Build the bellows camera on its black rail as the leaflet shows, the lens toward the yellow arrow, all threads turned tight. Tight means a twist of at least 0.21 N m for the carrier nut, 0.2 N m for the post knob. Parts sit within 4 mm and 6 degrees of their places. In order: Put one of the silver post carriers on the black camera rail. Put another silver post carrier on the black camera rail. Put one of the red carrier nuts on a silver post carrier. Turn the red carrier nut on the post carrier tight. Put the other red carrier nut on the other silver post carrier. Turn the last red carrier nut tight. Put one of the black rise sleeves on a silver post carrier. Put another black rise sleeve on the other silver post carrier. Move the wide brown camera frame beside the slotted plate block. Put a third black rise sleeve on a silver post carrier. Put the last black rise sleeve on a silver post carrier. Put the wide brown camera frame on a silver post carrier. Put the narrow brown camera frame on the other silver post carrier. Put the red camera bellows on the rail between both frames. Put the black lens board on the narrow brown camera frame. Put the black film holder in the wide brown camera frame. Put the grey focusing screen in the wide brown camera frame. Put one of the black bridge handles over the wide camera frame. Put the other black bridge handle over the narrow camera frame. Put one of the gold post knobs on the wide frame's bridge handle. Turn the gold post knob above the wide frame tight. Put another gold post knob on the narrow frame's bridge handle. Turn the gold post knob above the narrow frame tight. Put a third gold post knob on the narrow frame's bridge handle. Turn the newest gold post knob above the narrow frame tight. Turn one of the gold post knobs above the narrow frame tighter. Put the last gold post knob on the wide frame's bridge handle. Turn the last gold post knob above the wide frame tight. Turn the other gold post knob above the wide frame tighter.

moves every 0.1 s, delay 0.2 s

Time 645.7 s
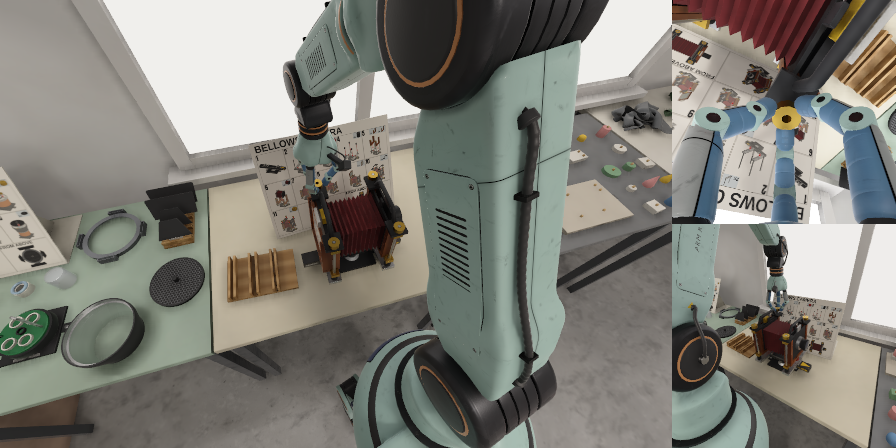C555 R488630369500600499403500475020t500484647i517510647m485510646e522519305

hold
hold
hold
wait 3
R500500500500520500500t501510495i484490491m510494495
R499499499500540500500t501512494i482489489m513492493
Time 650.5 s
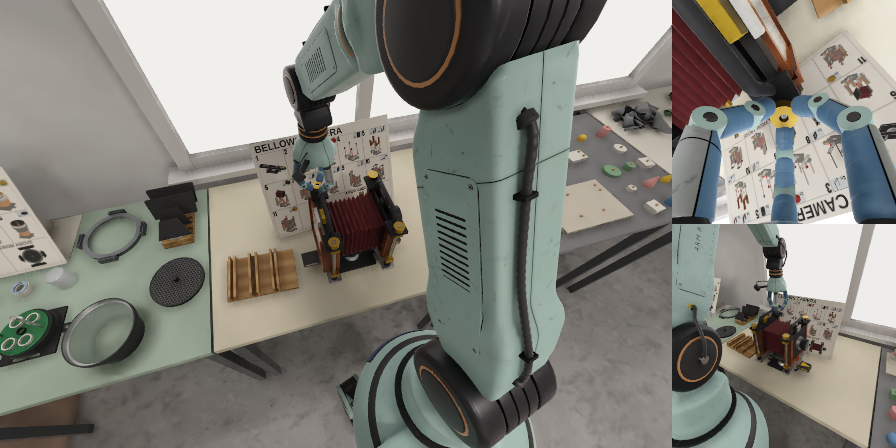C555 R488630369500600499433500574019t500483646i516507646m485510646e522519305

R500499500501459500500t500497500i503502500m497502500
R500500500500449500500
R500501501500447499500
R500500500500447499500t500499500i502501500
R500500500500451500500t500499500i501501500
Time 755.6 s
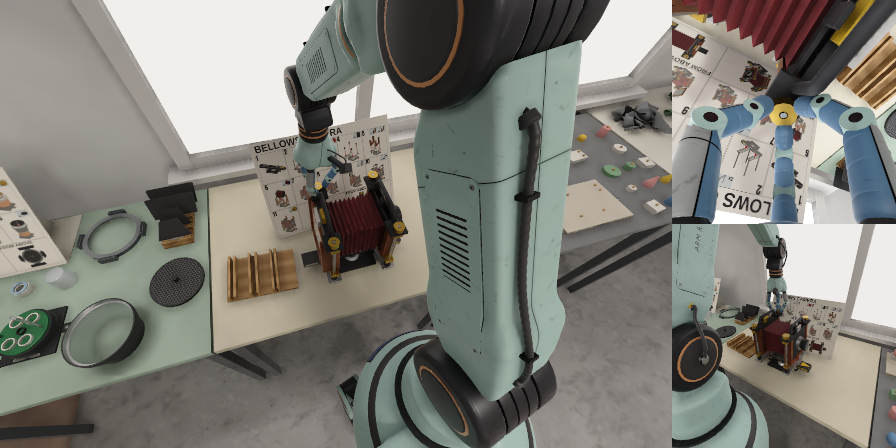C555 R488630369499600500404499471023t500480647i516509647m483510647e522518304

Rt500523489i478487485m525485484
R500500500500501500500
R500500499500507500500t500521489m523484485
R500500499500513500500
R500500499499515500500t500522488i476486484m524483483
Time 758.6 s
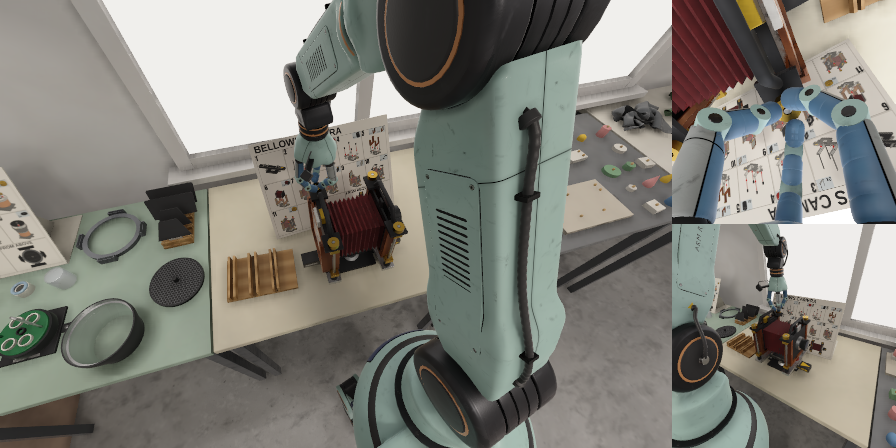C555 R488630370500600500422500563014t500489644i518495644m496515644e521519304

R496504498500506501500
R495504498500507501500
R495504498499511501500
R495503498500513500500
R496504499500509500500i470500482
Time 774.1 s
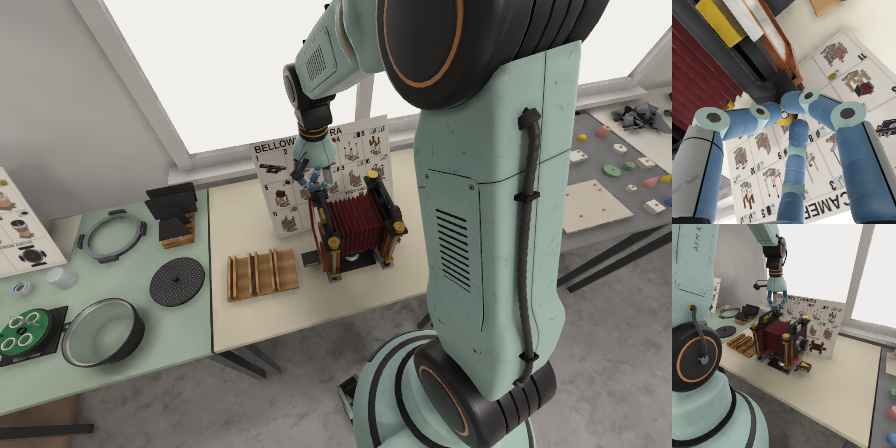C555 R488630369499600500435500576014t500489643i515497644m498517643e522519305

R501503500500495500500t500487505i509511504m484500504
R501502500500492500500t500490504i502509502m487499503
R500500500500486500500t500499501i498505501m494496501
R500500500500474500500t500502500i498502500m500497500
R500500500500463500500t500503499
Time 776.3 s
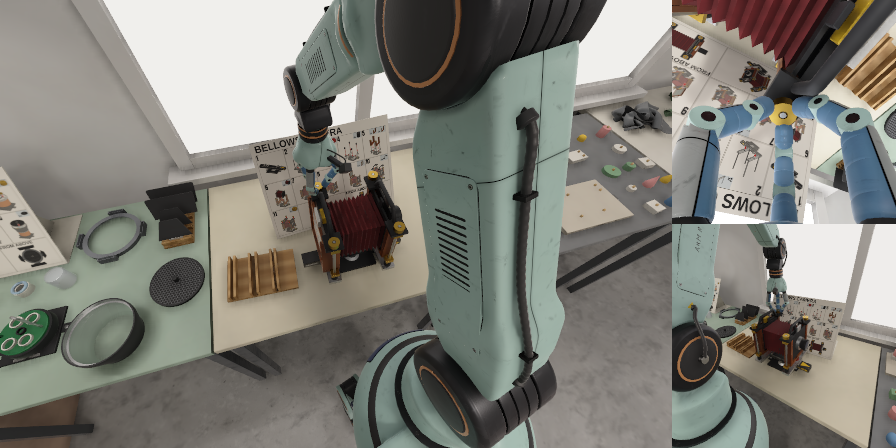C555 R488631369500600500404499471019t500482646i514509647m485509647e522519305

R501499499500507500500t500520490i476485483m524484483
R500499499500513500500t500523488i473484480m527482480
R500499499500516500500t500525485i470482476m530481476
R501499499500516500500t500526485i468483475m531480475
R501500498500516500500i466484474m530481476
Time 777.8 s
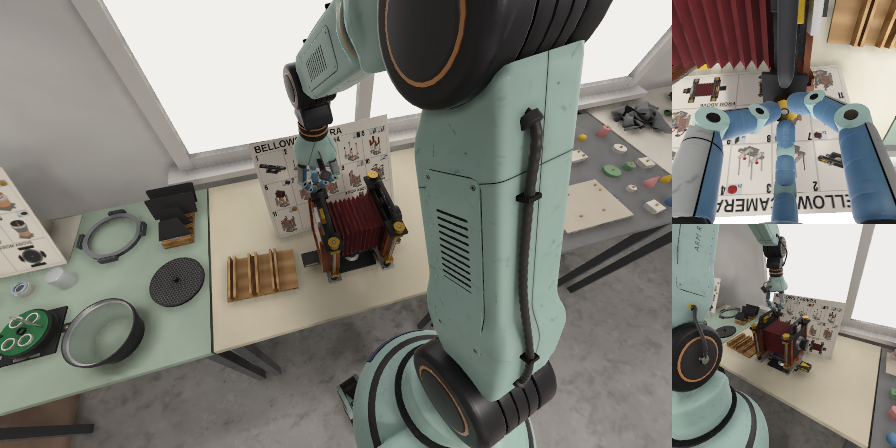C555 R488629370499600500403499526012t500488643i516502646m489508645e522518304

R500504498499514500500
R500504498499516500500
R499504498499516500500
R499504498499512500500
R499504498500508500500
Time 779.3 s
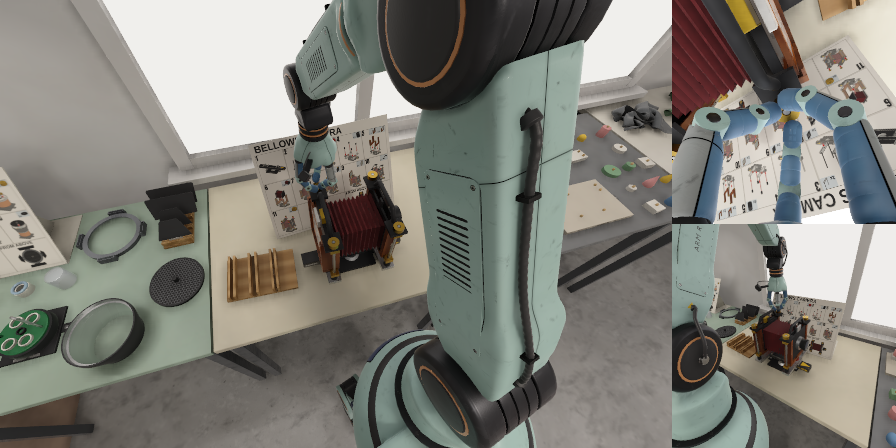C555 R488630370500600501426500567014t500489643i516493643m493514645e522518304

R498504499499510500500
R497504499499513500500
R497503499499509500500
hold
hold
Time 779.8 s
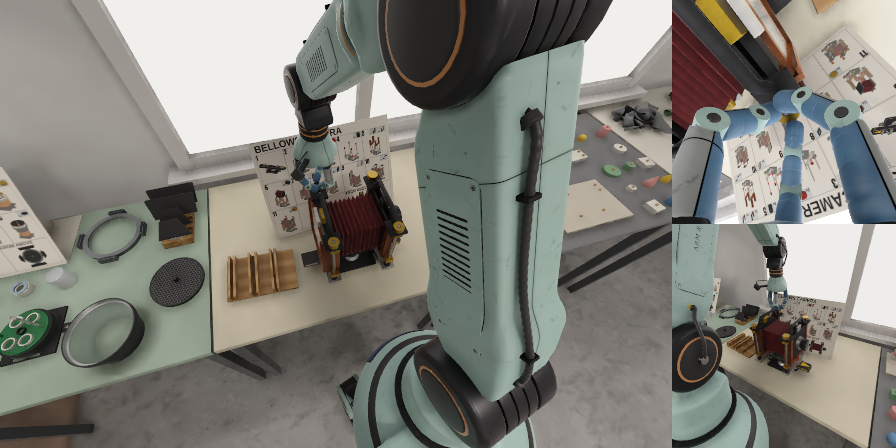C555 R488630369500600500437500578014t500489643i514490642m494515644e522518304

R499500500500500500500
hold
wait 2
R500500500500500500500
hold
hold
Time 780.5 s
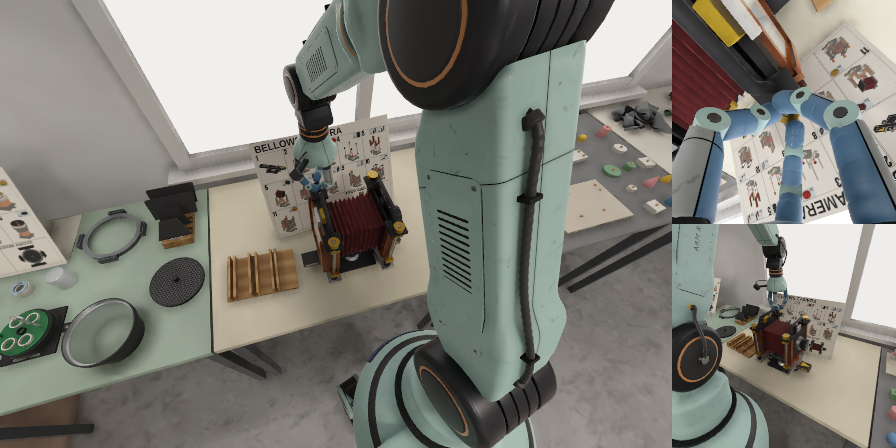C555 R488630369500600501439500579013t500489643i513490642m494516644e522518304

hold
Ri472499482m524476477
R499502500499496500500t500515491i475500484m521478480
R498503500499494501500t500503498i486507495m509485492
R497503499499494501500t500491503i505515505m493494501
R497503499499495500500t500487504i512518507m487498503
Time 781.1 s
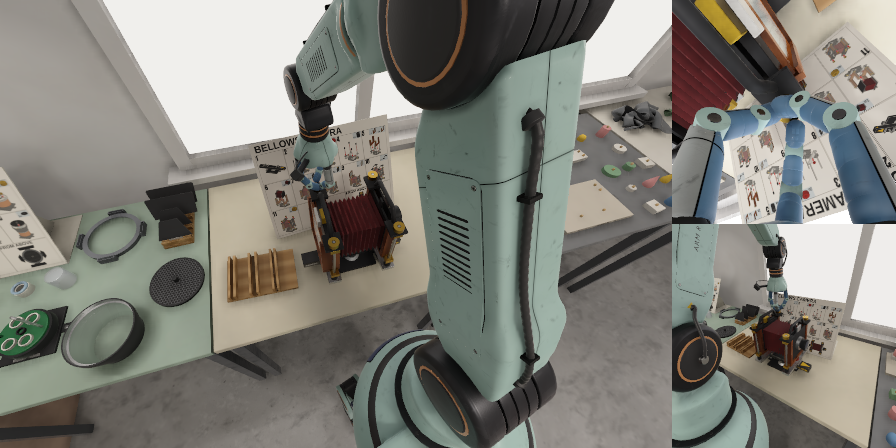C555 R488630369500600500436500577011t500490643i510491640m495516644e522518304

R498504499499495500500t500487504m485500503
R500504499500495500500t500490503i512512504m486502502
R500503499500491500500t500497501i513513506m493499501
R499503499500485500500t500501500i513513507m499499500
R499504500500474500500i513512507m502499500
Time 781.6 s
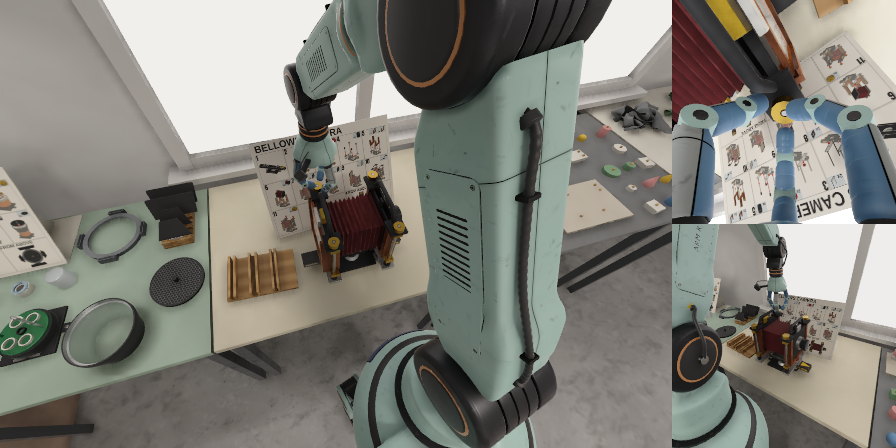C555 R488630369499600500429499571027t500475647i513505642m479513647e522518304

R500504500500463499500i509507504
R500500500500458499500i499498499
R500499500500457500500i495495498
R500500500500457500500
R500500500501460500500
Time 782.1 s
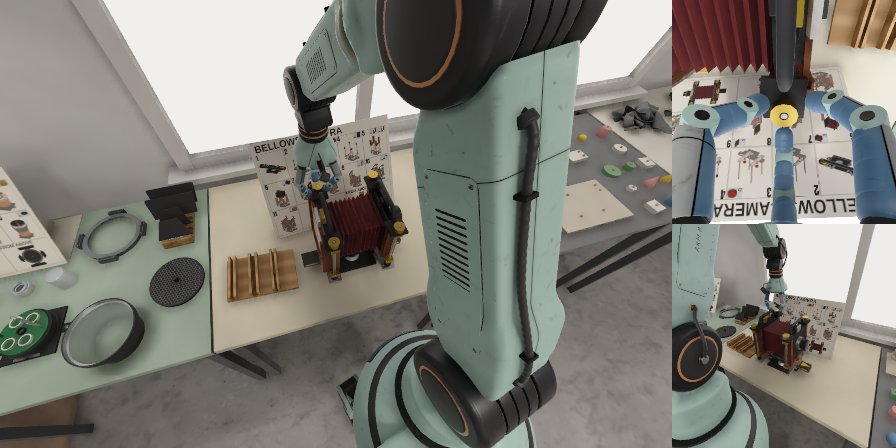C555 R488630369500600500402500517034t500477647i524515648m480512647e522519304

R500500500501475500500
hold
hold
hold
Rt500506500i495497500m505497500
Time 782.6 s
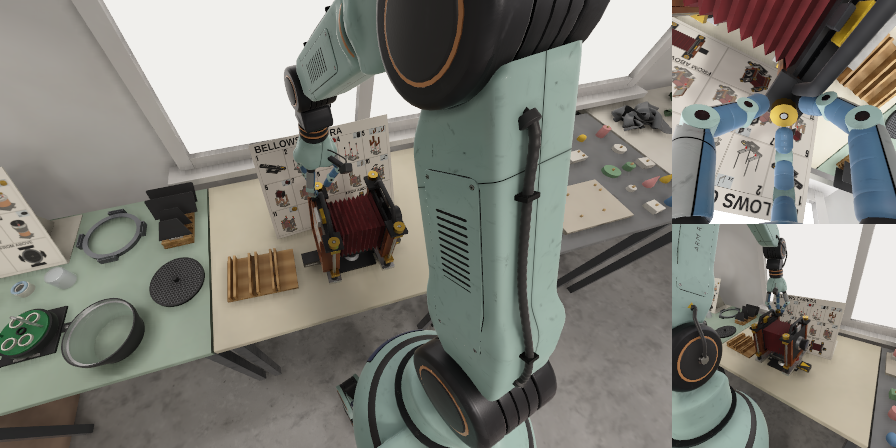C555 R488630369499600500404499471031t500477647i520512647m480512647e522519304

hold
Rt500506500i495497500m505497500
Rt500501500i495497500m501499500
Rt500506497i493495496m508495496
Rt500517491i480488487m521488487
Rt500521489i476486483m526485483
hold
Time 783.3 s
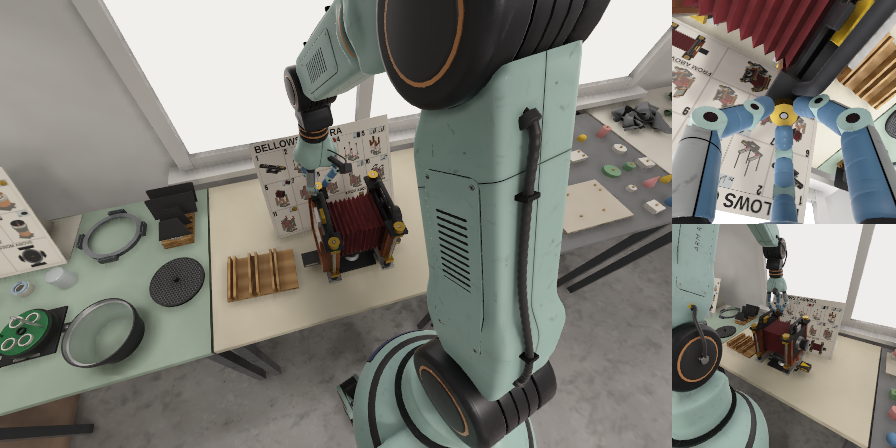C555 R488630369499600500404499471021t500482647i515509647m483509647e522518304

R500499499500503500500t500519490
R500499499500510500500m524487484
R500500499499514500500t500520489i475485483m526486483
R500500499499516500500t500523487i472484480m528485481
R500501499500516500500t500524486i469484477
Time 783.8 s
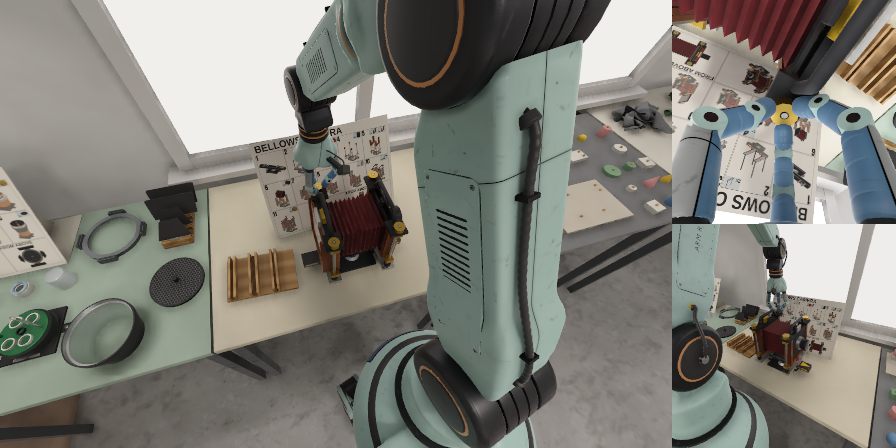C555 R488630369499600500402500480018t500483646i515508646m485507645e522518304

R500504499500516500500t500519489i473486480m527486480
R500504499499516500500t500520488i471486479m527485479
R500504499499516500500t500520487i470486477m527484478
R500504499499517500500t500521487i469486476m527483477
R500504499500517500500
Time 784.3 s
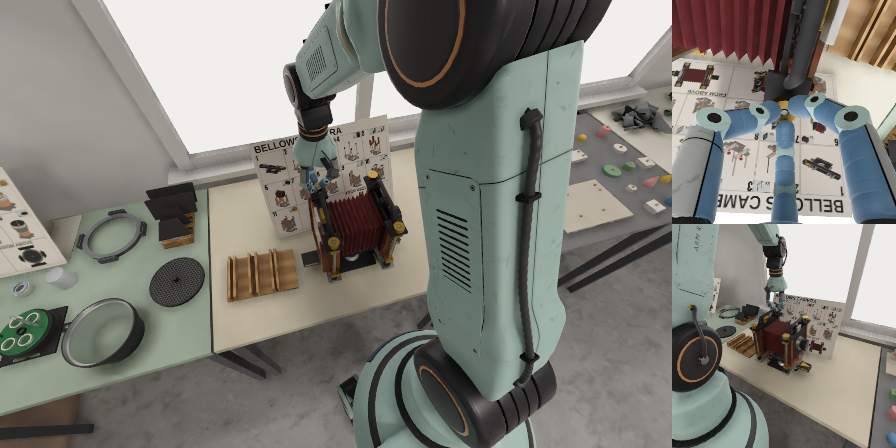C555 R488629370499600500400499509011t500488644i515504645m489508645e522518304

R500504499500514500500
R500504499499510500500
R500504499499507500500
R500504498500506500500
R500504498500506500500
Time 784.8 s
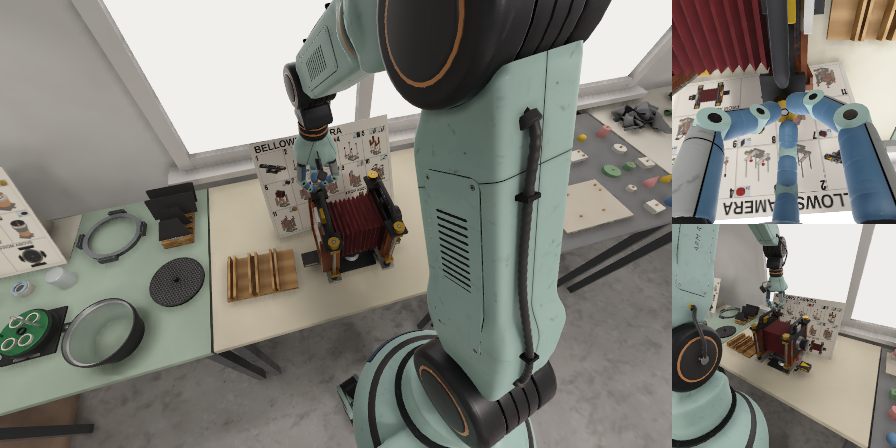C555 R488629370499600500406500533012t500489644i516501645m491511645e522518304

R500504499499506500500
R500504499499506500500
R500504498500506500500
R499504498500506500500
R499504498500506500500
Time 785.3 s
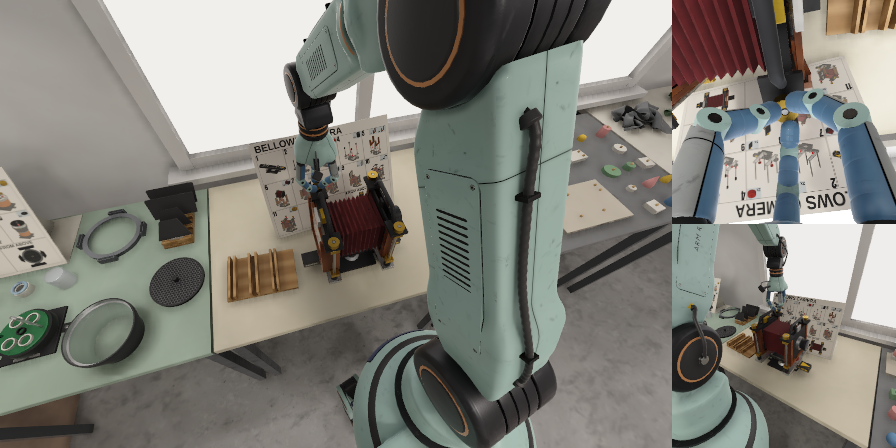C555 R488629370500600500410499543013t500489644i517500645m491512645e522518304

R499504499499506500500
R499504499499506500500
R499504498500506500500
R499504498500506500500
R499504498499507501500
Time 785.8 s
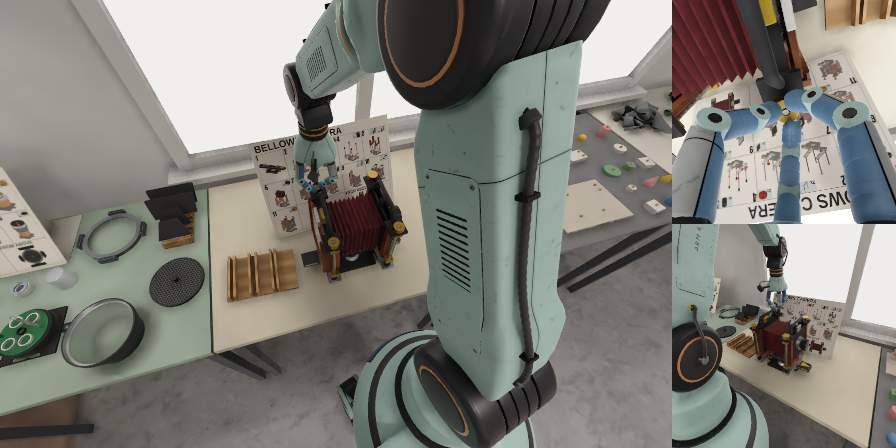C555 R488629370500600500414500551014t500489644i518498645m493513644e522518304

R498504498499507501500
R498504498500506500500
R497504498500506500500
R497504498500509500500
R497504498499513501500
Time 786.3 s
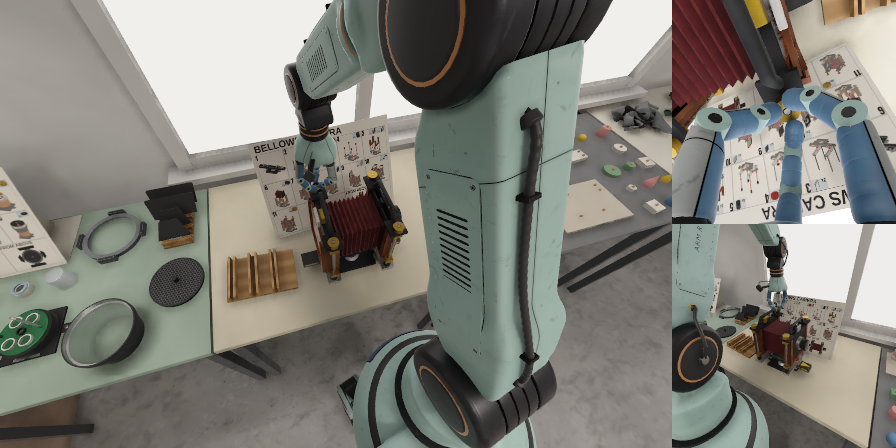C555 R488630370500600500419500559014t500489643i518496645m494515644e522518304

R497503498499513501500
R497503499500510500500
R497504499500507500500t500519488i469498480
R497503499500505501500
R498503500500505501500
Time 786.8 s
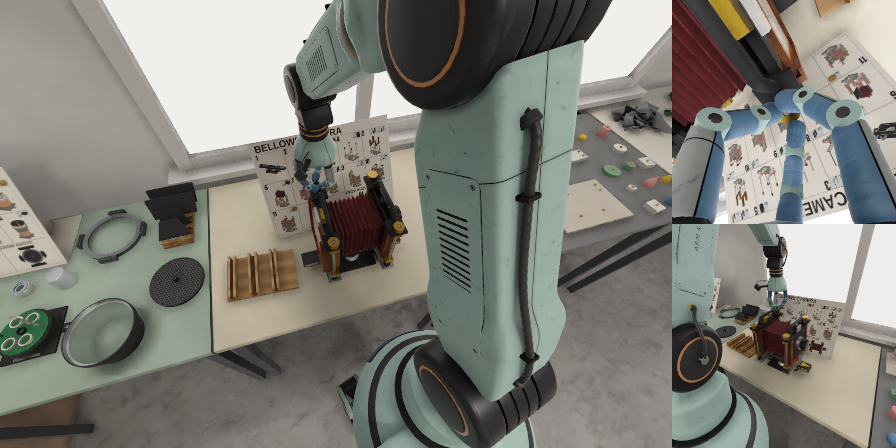C555 R488630369500600500432500574014t500490643i514492642m495517644e522518304

R498503500500506500500
hold
R497503500499502501500
hold
hold
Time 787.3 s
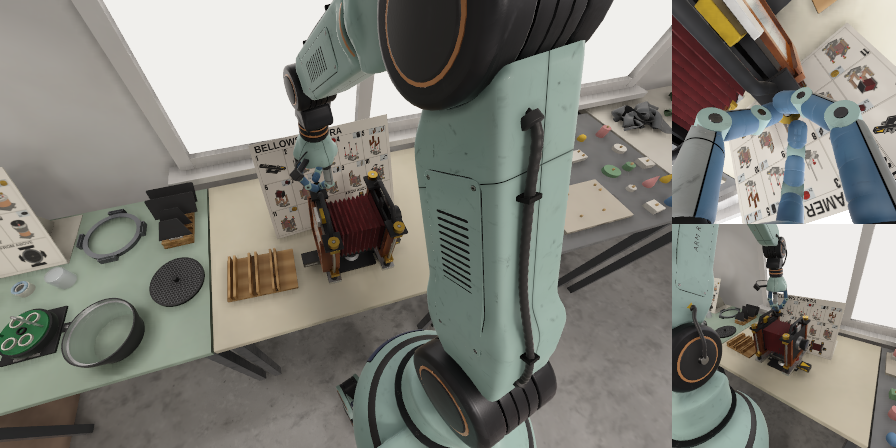C555 R488630369500600500438500578013t500490643i513491642m496517644e522518304

R499500500500500500500
hold
hold
Ri476500484
R500500500500500500500
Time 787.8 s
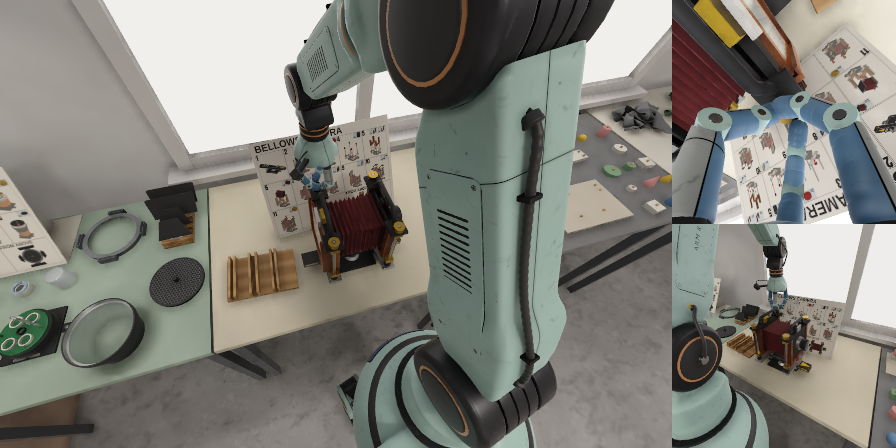C555 R488630369500600500439500579011t500490643i509492640m497518643e522518304

hold
Rt500518488
Rt500517488i477500484m519473479
Ri478499484m520475479
R499501500500497500500t500513491i482501488m518476482
R498502500500494500500t500501498i494507498m506483493
R498503500500493501500t500489503i509516505m490492501
R498503499500494501500t500485504i514519507m484497503
R500503498500496500500i513514506m483499503
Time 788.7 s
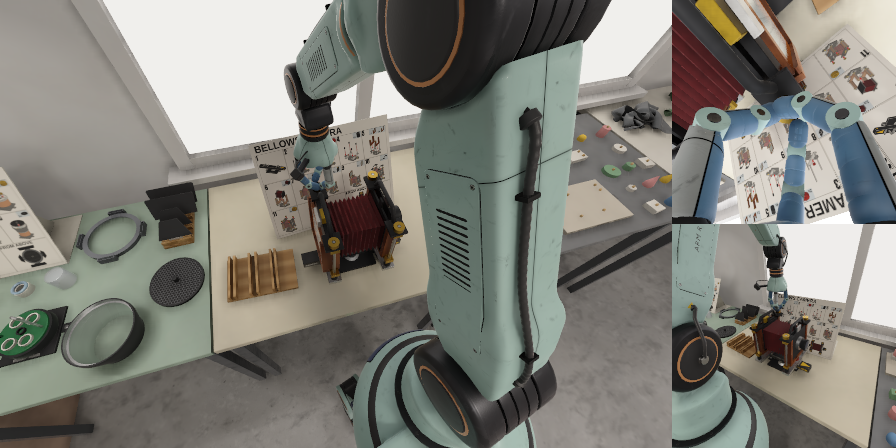C555 R488630369500600500435500576010t500488643i510495640m497516643e522518304

R500503498500496500500t500490503i510510505m485499503
R500503500500493500500t500498501i511509506m494499501
R499503500500489499500t500501501i511509507m500499501
R499503500500479499500t500502500i512509507
R499503500500466500500i506504504m502500500
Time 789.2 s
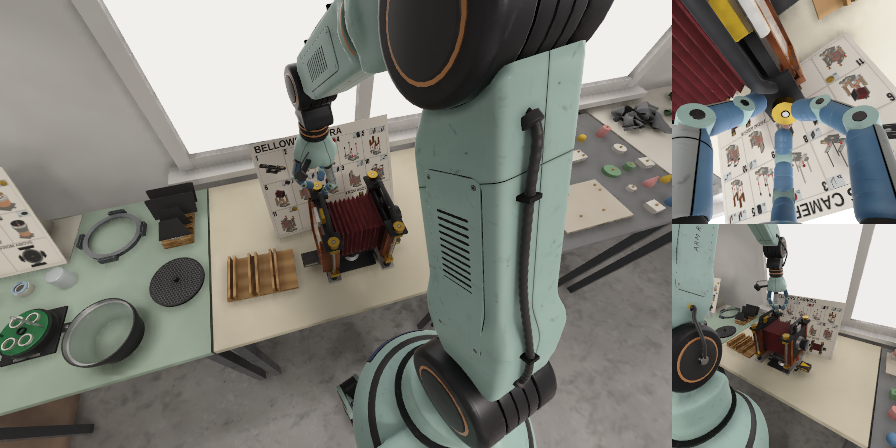C555 R488630369499600500429499570029t500474647i514508642m477512647e522518304

R500500500500459500500i499498499
R501500500501458500500t500501500i496497498
R500500500501458500500i496497498
R500500500501457499500
R500500500500468499500
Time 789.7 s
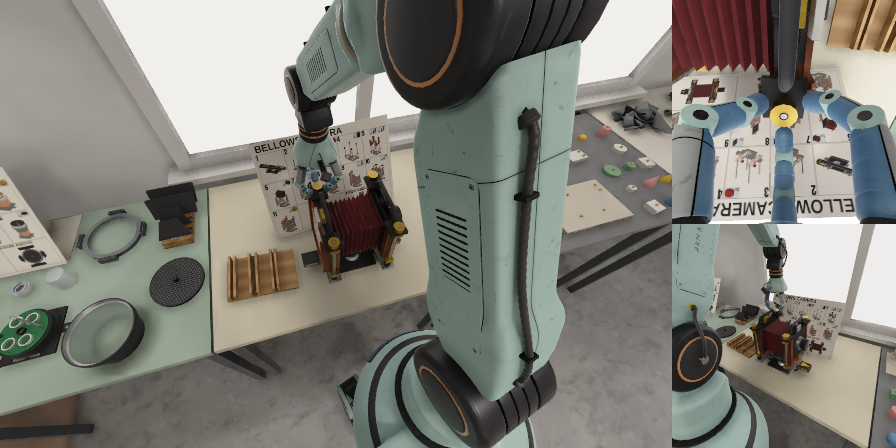C555 R488630369499600500401499515033t500476647i522513648m480512647e522518304

R500500500500486500500
hold
hold
Rt500505500i496497500m505497500
hold
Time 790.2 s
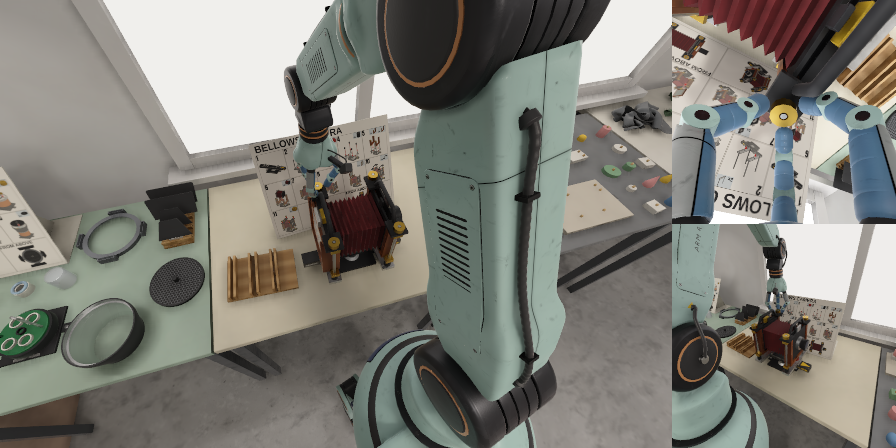C555 R488630369499600500404499471031t500477647i520512647m480512647e522518304

Rt500505500i496497500m505497500
Rt500505500i495497500m500500499
Rt500500499i495497500
Rt500507497i492495496m511494495
Rt500515493i483490489m521487489
Rt500521489i477487483m527484483
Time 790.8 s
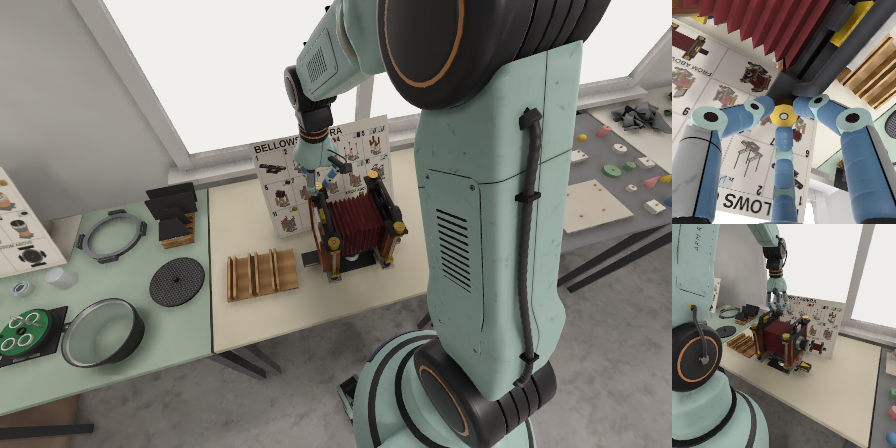C555 R488630369499600500404499471021t500482647i515508647m483510646e522518304

R500500500500501500500i477487484m525485484
R500500500500507500500
R500500500500513500500t500519490
R500500499499516500500m524486485
R501504499499516500500t500513493
R501504499499516500500t500514492i478489485m522488485
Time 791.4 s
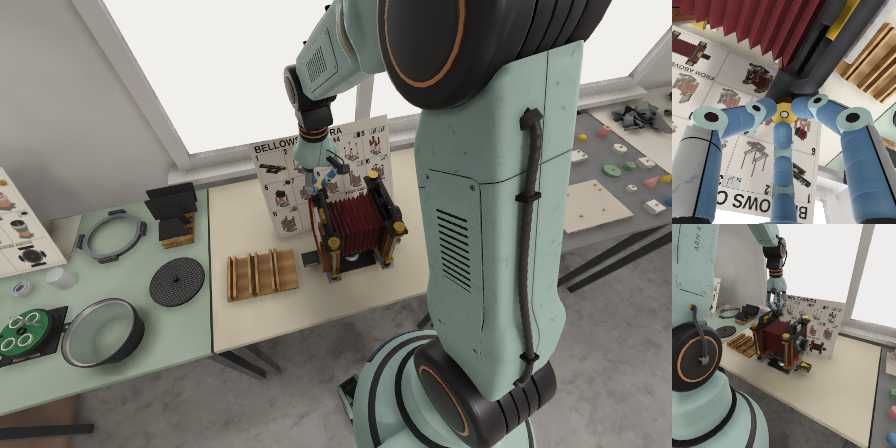C555 R488630369499600501401499484011t500488644i513506645m487506645e522518304

R501504499499516500500t500515491i476489484m522487484
R500504499500516500500i475489483m523486483
R500504499500516500500t500516490i474489482m523485482
R500504499499516500500t500517490i472489481m524484481
R500504499499516500500i471489480m524483480
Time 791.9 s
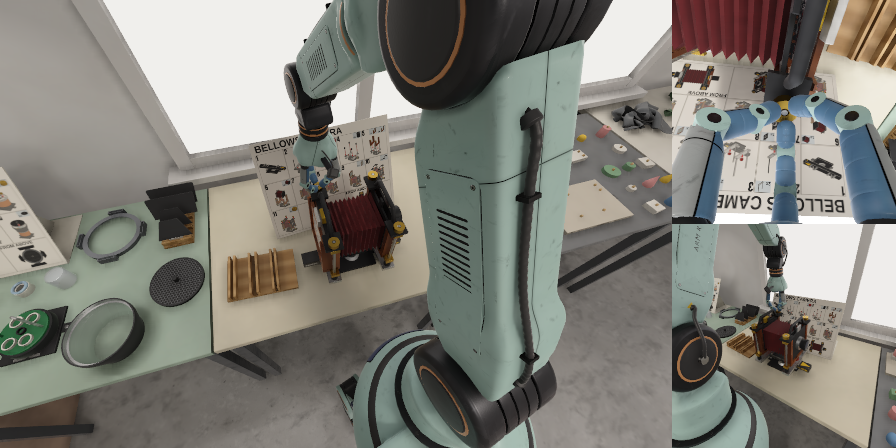C555 R488629370499600501401499513012t500488644i515504645m489509645e522518304

R500504499500512500500t500518489i470489479m525482479
R500504499500508500500
R500504499499506500500t500519488i468489478m526480478
R500504499499506500500t500520488i467489477m526479477
R500504498500506500500
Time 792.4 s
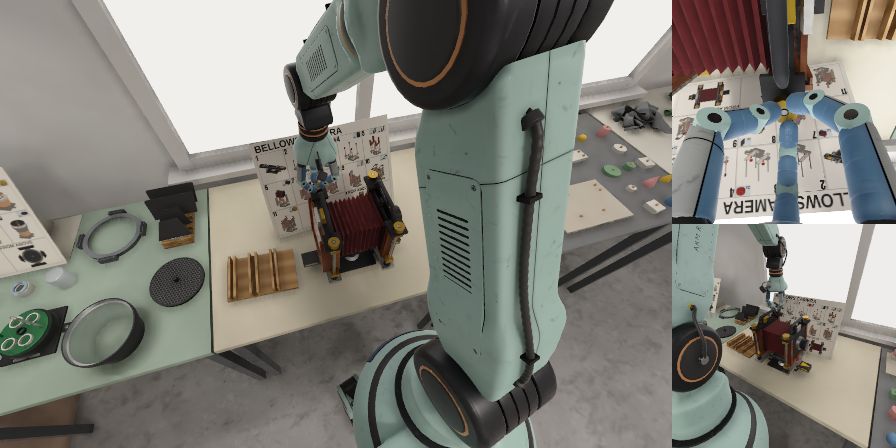C555 R488629370499600501406499533012t500489644i516501645m491511645e522518304

R500504498500506500500
R500504499499506500500
R500504499499506500500
R500504498500506500500
R499504498500506500500
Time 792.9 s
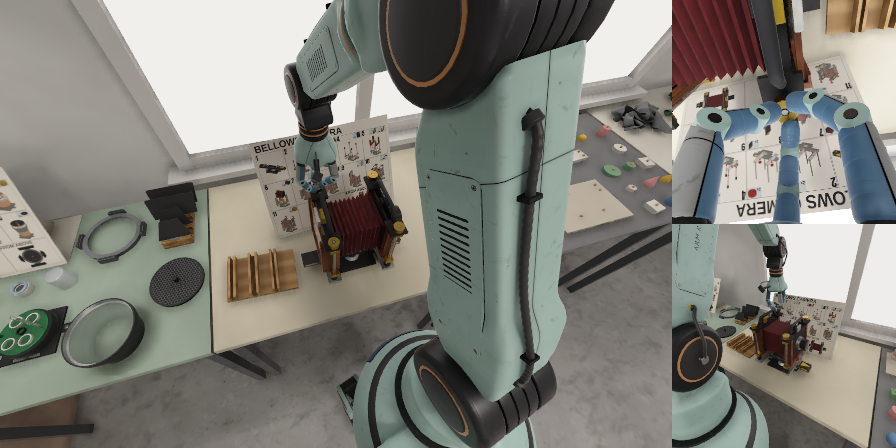C555 R488629370499600500409499542013t500489644i517501645m492512645e522518304

R499504498499506500500
R499504499499507500500
R499504498500511500500
R499504498500514500500
R498504498499511500500
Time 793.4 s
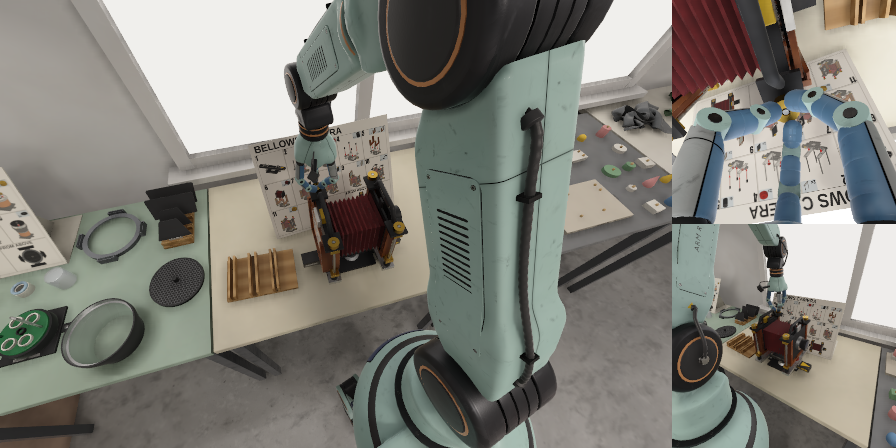C555 R488629370499600500414499551014t500489644i518499645m493514644e522518304

R498504499499508500500
R498504499500506500500
R498504499500506501500
R498504499499506501500
R498504499499506500500
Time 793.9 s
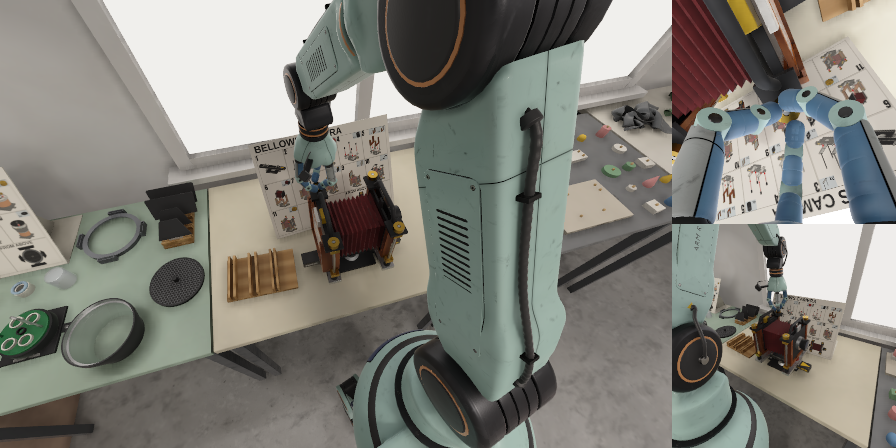C555 R488630369500600500425500566014t500489643i516494643m494516644e522518304

R498504499500510500500
R498504500500513500500
hold
R498503500499502501500i471499481
hold
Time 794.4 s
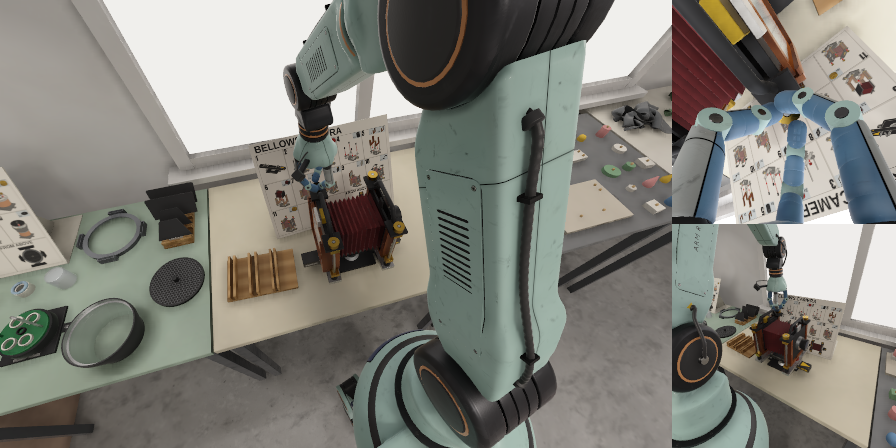C555 R488630369500600500438500578013t500490643i513491642m496517644e522518304

hold
R499500500500500500500
hold
hold
hold
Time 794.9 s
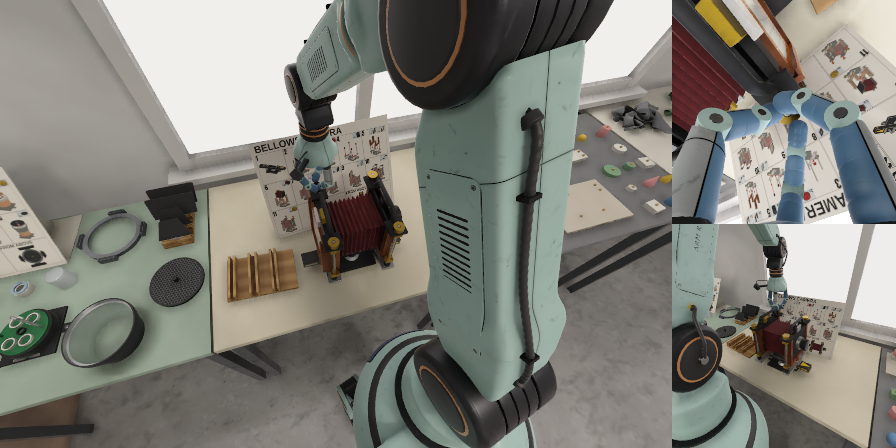C555 R488630369500600500438500579013t500490643i513491642m496518644e522518304

R500500500500500500500
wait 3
R499502500500497500500i474496481m522476478
R498503500500494500500t500514492i477498485m519478482
R498503501500494501500t500502498i492505496m507485492
R498503501500495501500t500489503i508513505m490494502
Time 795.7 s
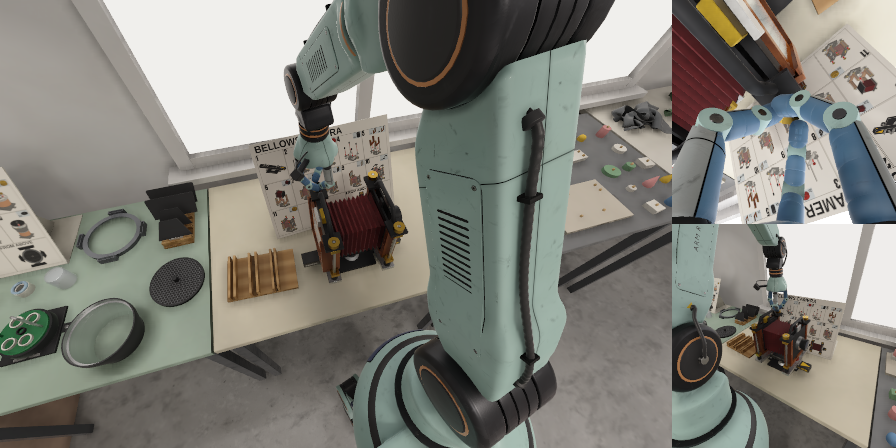C555 R488630369500600500437500577011t500491643i510491640m498518643e522518304

R499503500500495500500t500486503i513516506m484498503
R500503499500495500500t500486504m482500504
R500504499500491500500t500489503i511511505m487501502
R500503500500485500500t500498501i511512506m493497501
R499503500500474500500t500502500i512513507m499496500
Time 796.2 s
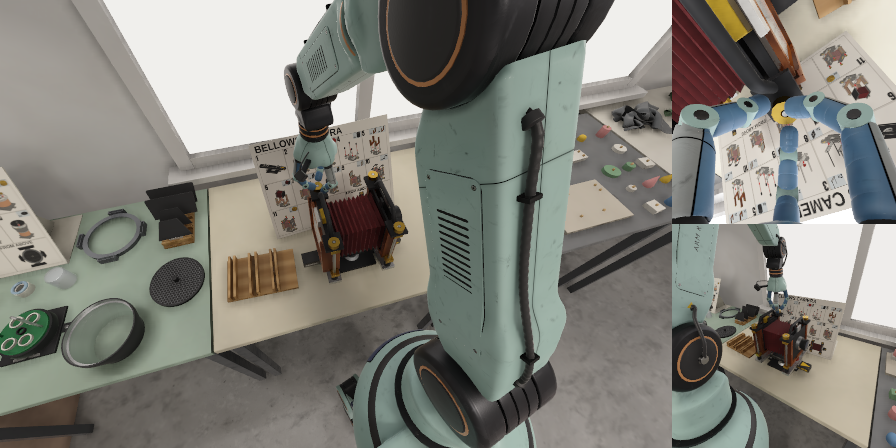C555 R488630369499600500427499569027t500475647i514503642m481515646e522518304

R499503500500463499500i512514507
R499504500500457499500i511513507
R500501500501457500500i499500500
R501500500501458500500i495495498
R500499500500460499500
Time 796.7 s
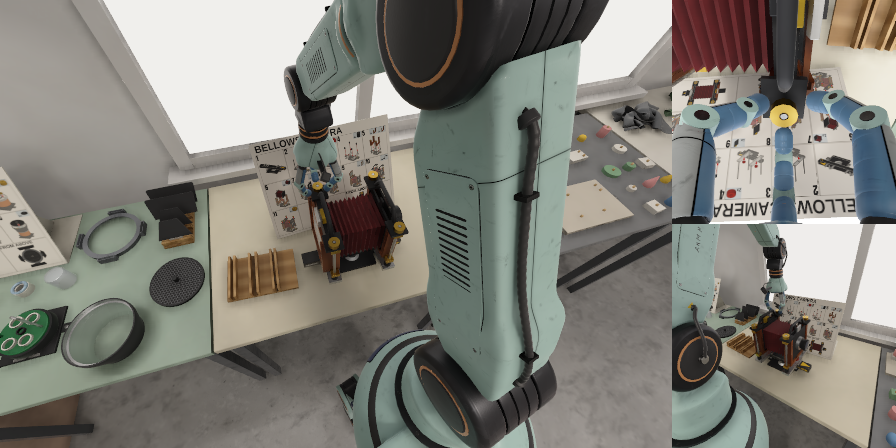C555 R488631369499600500401499517036t500477647i525518649m480512646e522519304

R500500500500475499500
R500500500500492500500
R500500500
R500500500500500500500
hold
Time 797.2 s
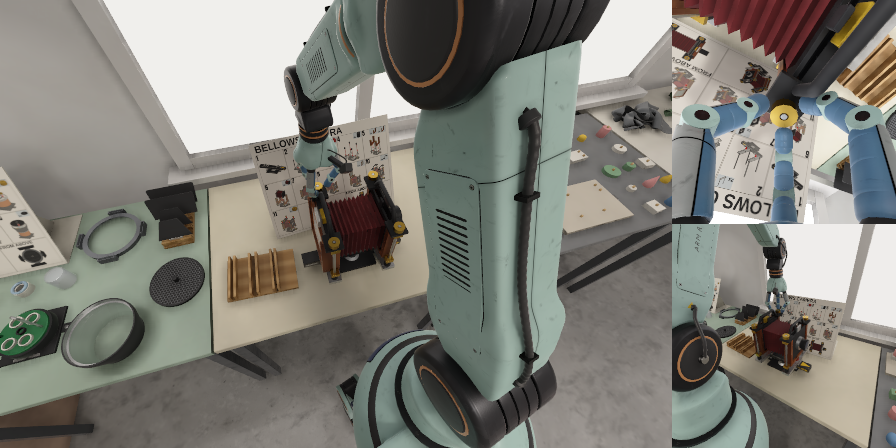C555 R488630369500600500404500471031t500477647i520512647m480511646e522519304

Rt500505500i495497500m504498500
hold
Rt500505500i495497500m504498500
Rt500505500i495497500m500501500
Rt500501499i498499499m501499499
Rt500511495i486492492m514492493
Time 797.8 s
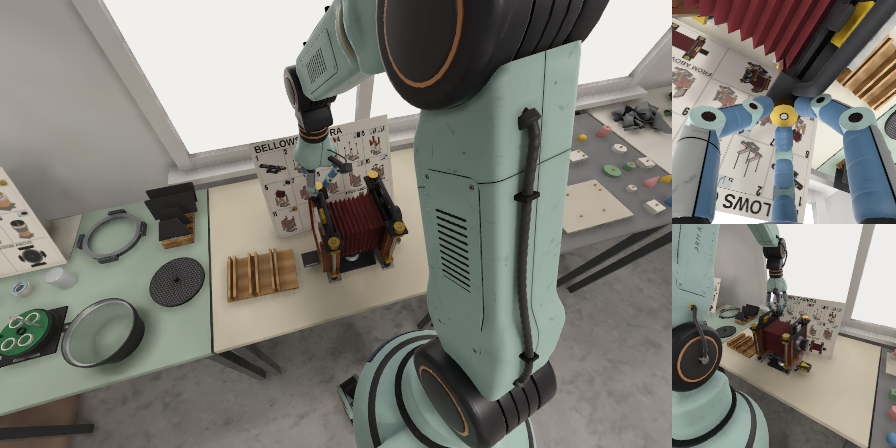C555 R488630369500600500404500471023t500481647i516510647m482510647e522519304

Rt500519490i477486484m524486485
Rt500519490i476486484m525486485
R500500500500501500500
R500500500500507500500m523488486
R500503499500513500500t500514493i479487486m520491488
R501504499499515500500t500513493i479488486m520490487
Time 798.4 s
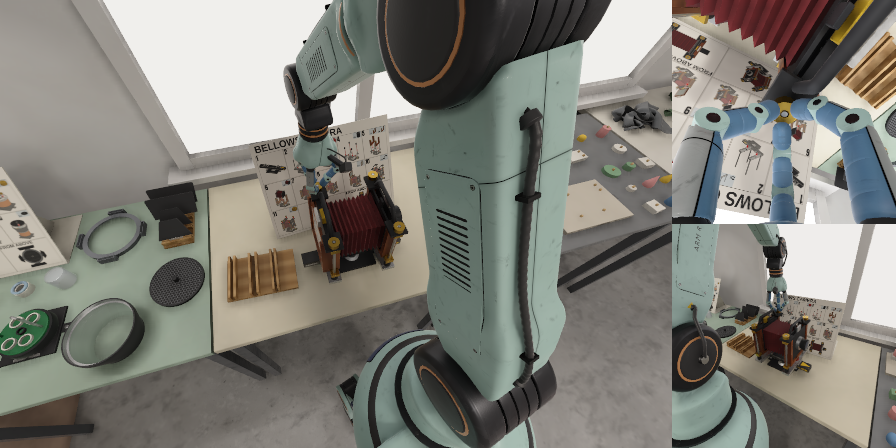C555 R488630369500600500404500473011t500489644i512507645m486506645e522518304

R501504499499516500500t500514492i478488485m521489486
R500504499500516500500i476487483m522488485
R500504499500516500500t500515491m522487484
R500504499499512500500t500516490i474487481m522486483
R500504499499508500500i473487480m523485482
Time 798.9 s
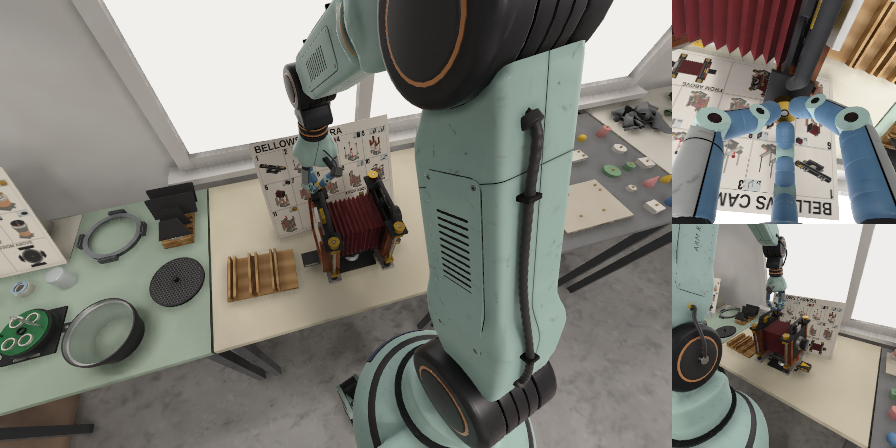C555 R488629369500600500400500500012t500488644i514505645m488509645e522518304

R500504499500506500500t500517490i472487480m524484482
R500504499500506500500t500518489i471487479m524483481
R501504499500506500500i470487478m525483480
R501504499500506500500t500519488i469486477m526482479
R500504499500506500500t500520487i468486476m526482478
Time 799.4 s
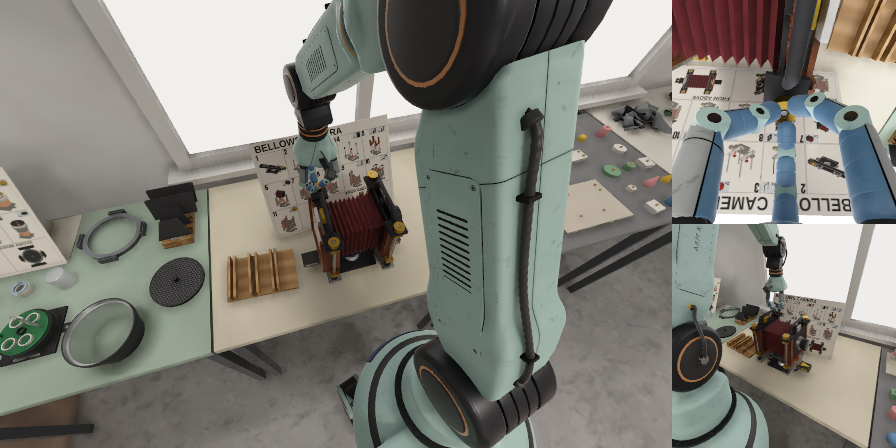C555 R488629369500600500401500514012t500488644i515504645m489510645e522518304

R500504499499506500500
R501504500499506500500
R501504499500506500500
R500504499500506500500
R500504499499506500500
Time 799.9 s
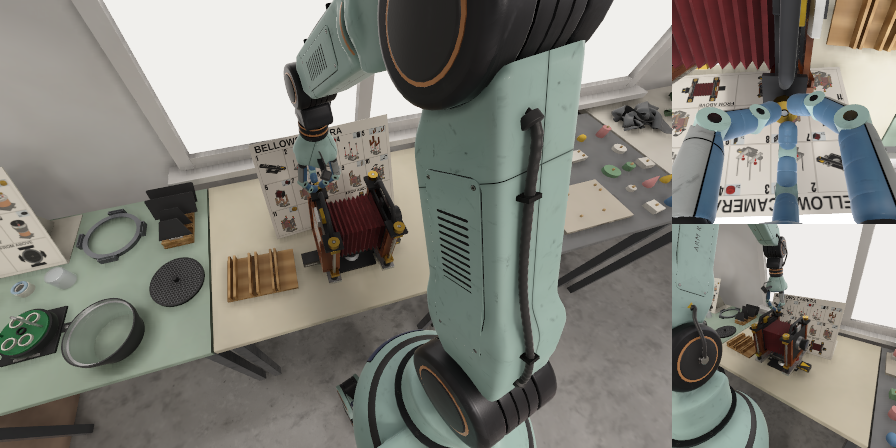C555 R488629369499600500403499524012t500489644i515503645m489511645e522518304

R501504499499510500500
R501504499500514499500
R500504499500516499500
R500504499499516500500
R500504499499512500500
